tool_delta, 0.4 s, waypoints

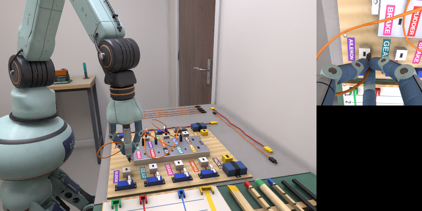R -92 287 496, 0 100 0, 95 0 -31, 1, tips 0 -9 146, 8 3 147, -7 4 147. Base. Camera 367, -1 31 95, 100 4 0

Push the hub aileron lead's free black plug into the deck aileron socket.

R498499505500499501499t500505498i499497499m501499500 B500500500
